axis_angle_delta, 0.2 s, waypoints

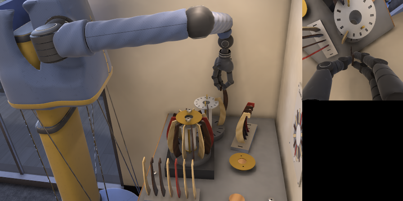R 748 224 246, -4 5 -100, -72 69 6, 0, tips 0 -11 176, 15 10 177, -15 10 178. Base. Camera 677 -1302 1071, -19 84 -51, 98 16 -10

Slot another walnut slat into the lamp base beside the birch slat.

position: -2.5 -2.6 -0.2; rotation: -0.40 -0.28 0.87 0.5; thumb: 0.0 2.8 -1.6; index: 0.0 -2.1 -1.0; middle: 0.0 -2.3 -1.1
base: 0.0 0.0 0.0
